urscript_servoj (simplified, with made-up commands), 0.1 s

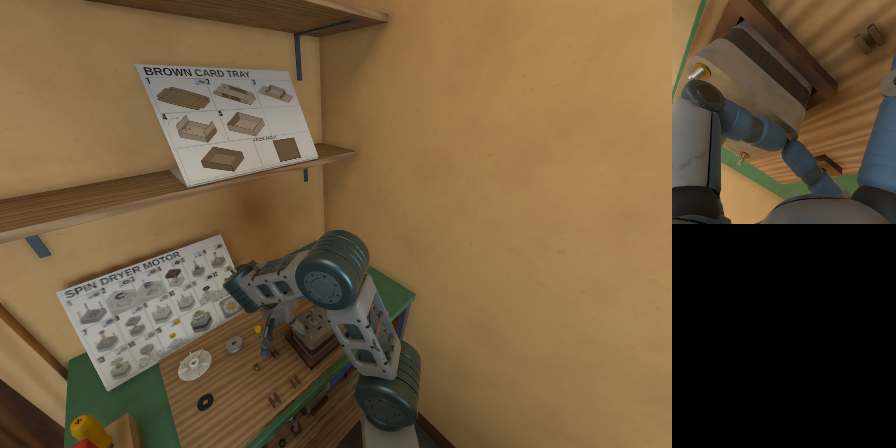R joints 22 -68 18 112 39 56 -4, 520 57 99, 13 -38 -92, 95 32 0, 2, tips 0 -11 128, 119 0 142, 0 11 129, -120 0 142. Torso joints 582. Base. Camera 24 129 729, 80 -33 -50, -38 -93 0
servoj([0.3756, -1.1854, 0.3064, 1.9553, 0.6800, 0.9699, -0.0646])
rq_move(251)
set_thumb([0.000, -0.011, 0.128])
set_index([0.119, 0.000, 0.142])
set_middle([0.000, 0.011, 0.129])
set_ring([-0.120, 0.000, 0.142])
set_torso([0.582])
set_base([0.000, 0.000, 0.0000])

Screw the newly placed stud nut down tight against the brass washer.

servoj([0.3126, -1.0260, 0.4211, 1.7829, 0.7125, 1.1804, 0.2738])
rq_move(255)
set_thumb([0.000, -0.004, 0.122])
set_index([0.112, 0.000, 0.147])
set_middle([0.000, 0.001, 0.119])
set_ring([-0.113, 0.000, 0.147])
set_base([0.000, 0.000, 0.0001])
